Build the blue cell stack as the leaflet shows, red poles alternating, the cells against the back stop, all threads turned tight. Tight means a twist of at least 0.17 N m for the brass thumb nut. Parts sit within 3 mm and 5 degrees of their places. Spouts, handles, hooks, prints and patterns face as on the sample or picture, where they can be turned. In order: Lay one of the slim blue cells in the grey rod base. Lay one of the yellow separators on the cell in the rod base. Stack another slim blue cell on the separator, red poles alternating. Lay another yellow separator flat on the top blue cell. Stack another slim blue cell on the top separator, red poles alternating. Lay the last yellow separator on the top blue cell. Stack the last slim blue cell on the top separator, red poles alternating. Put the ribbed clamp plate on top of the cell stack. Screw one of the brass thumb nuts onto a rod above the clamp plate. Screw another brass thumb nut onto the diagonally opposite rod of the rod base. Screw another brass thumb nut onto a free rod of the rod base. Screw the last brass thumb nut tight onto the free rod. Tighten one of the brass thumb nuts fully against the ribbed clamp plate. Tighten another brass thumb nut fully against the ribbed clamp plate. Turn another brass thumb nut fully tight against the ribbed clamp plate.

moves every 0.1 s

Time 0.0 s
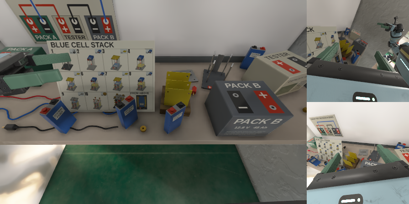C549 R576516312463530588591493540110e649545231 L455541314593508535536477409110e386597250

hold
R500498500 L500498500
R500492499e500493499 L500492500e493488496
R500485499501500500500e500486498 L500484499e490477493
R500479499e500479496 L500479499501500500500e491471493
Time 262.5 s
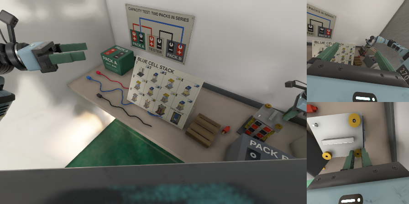C549 R656627337500600500568500573023e643550264 L454548342593508535536477410110e379590266

R500500500500500500513
hold
hold
hold
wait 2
R500491500
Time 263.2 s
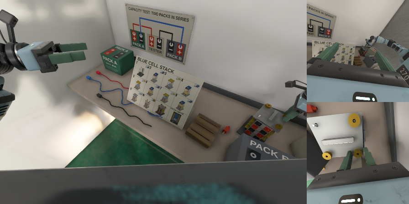C549 R656626337500600500568500573036e643550264 L454547342593508535536477410110e379589266

R500480498500499501507
R503473490500496503500
R505473478500492504500
R502480464501490506500
R497491453501489507500
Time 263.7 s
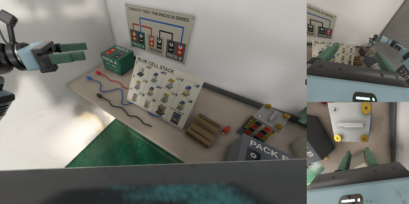C549 R657614325492600500559504581043e647547252 L454547342593507535536477410110e379589266

R492499448501488507500
R489503449501488507500
R487507450502489507500e502502452
R486511451502489507500
R485516453502488507500
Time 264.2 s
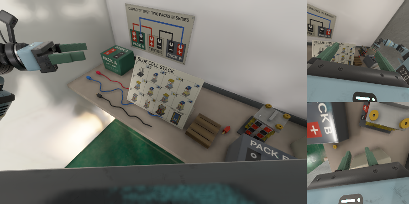C549 R651618297480598501538507592043e649547224 L454547342593507535536477410110e379589266

R485519454502488507500
R484523456503489507500
R484527458503489507500e492503468
R484531461503489506500
R485534464504489506500
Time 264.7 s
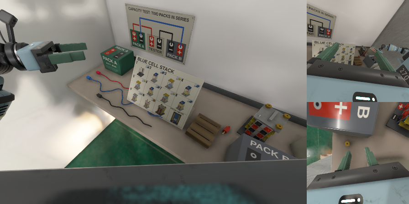C549 R642632274467594501517505598043e645548206 L454547342593507535536477410110e379589266

R486537468504490507500
R486538473504490507500e497508493
R490532481503492505500
R494524489502494503500
R497513496
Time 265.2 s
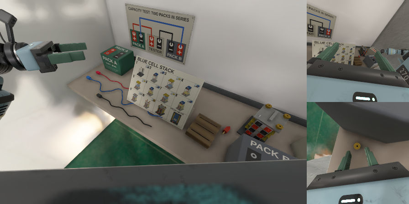C549 R636649263458591500502500600043e644551203 L454547342593507535536477410110e379589266

hold
hold
hold
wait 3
R493509499
R487518499501500500500
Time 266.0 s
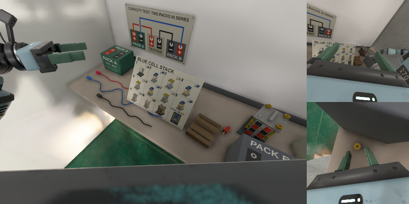C549 R635651263458591500502500600043e644551205 L454547342593507535536477410110e379589266

R488521500
R491518500e505498516
R495511500e504496513
hold
hold
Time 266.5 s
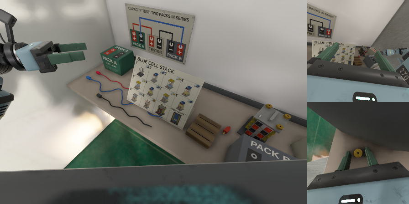C549 R631658262458591501502500600043e646551210 L454547342593508535536477410110e379589265

R500499500500500500472
R500500500
hold
hold
hold
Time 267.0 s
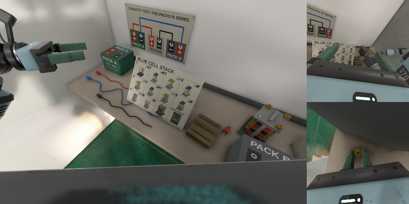C549 R631658262458591501502500600022e646551210 L454547342593507535536477410110e379589265

hold
R500490500
R500480500500500500490
R500472500
R500467500
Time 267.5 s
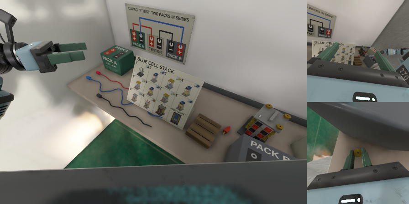C549 R631650262458591501502499600022e644548205 L454547342593507535536477410110e379589265

R499462500e492492478
R499459500e491493478
R500458500e492491481
R500459503500498501500e494492488
R499461516500493500500e501495503
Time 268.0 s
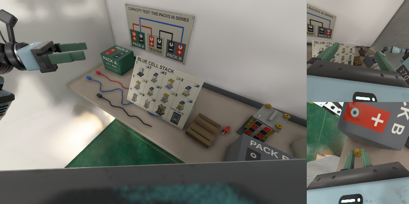C549 R631628264458591501501499600022e640543195 L454547342593507535536477410110e379589266

R498466529500488499500e509499520
R498473540500487499500e515503535
R498481545500487499500e516505544
R498487548500486499500e515506552
R498491549500486500500e511506553
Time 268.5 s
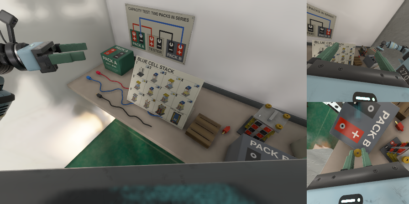C549 R630615284461592491477500597022e647545214 L454548342593508535536477410110e379590266

R498493550500486500500
R498497550500486500500
R498496550501487500500
R498499549500487500500
R498501549500486500500
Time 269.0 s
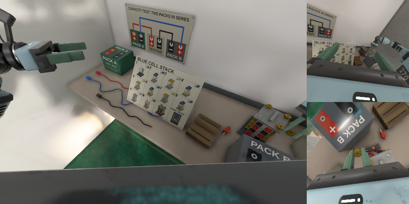C549 R630612308464591482455500589022e648548245 L454547341593508535536477410110e379589265

R498502550500486500500e484503559
R499503549500487500500e479502560
R499504547500488500500
R499509535499490500500
R500508524500492500500
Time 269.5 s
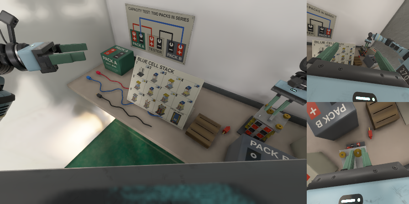C549 R628615336469591471433500574022e637551276 L454548342593508535536477410110e379590265

R501505511
R500502503500499500500
hold
hold
hold
hold
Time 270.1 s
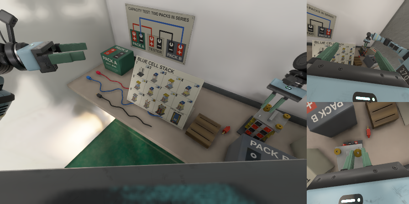C549 R628616340469591470430500572022e634552280 L454547342593508535536477410110e379589266

R501500500
R502500500
hold
hold
hold
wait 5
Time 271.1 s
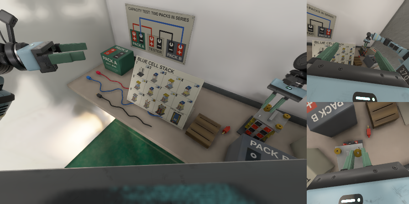C549 R629616340469591471430500572022e633552281 L454547342593508535536477410110e379589266

R496507497
R494513494
R495513494
R497511497
R498509499
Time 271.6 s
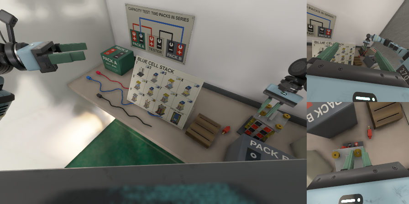C549 R627622338469590470430500572022e635554279 L454547342593507535536477410110e379589266

R499507500
R500506500
R500506500
R500504499
hold
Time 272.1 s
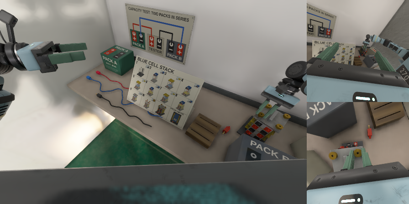C549 R626625338469591471430500572022e634555279 L454547342593508535536477410110e379589266

hold
R500500499500500500511
hold
hold
hold
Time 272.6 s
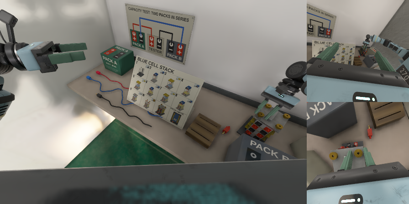C549 R626625338469591471430500572033e634555279 L454547342593507535536477410110e379589266

R500500501502500498500
R500500501505500495500
R501500501508500491500
R501501501511500488500
R500502501512500487500
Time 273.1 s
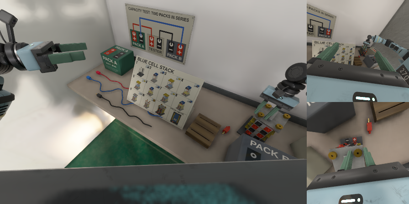C549 R627625338484597484430500571033e638553273 L454547342593507535536477410110e379589266

R500502501513500487500
R501501501511500489500
R501501500508500491500
R500501500505500494500
R500500500503500498500
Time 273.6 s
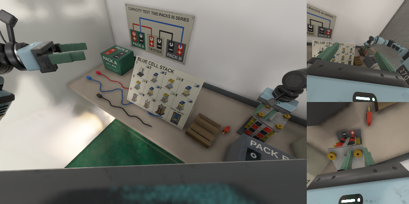C549 R627626338500600500430500571033e642551265 L454547342593507535536477410110e379589266

hold
hold
R500501500
R500501500500488500500
R500500500500467500500e500497502
